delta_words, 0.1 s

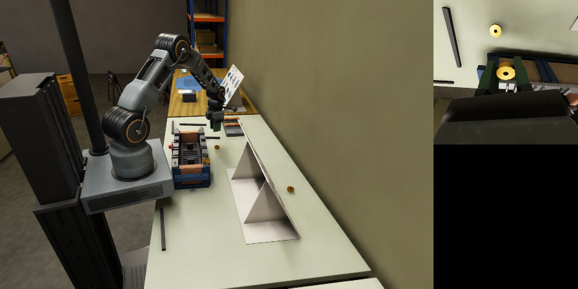R 1 536 1075, 0 100 0, 41 0 -91, 29. Base. Camera 682, 1 51 86, 100 -2 0

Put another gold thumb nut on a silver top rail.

R left 24 up 11 away 8 ccw 10 close 27
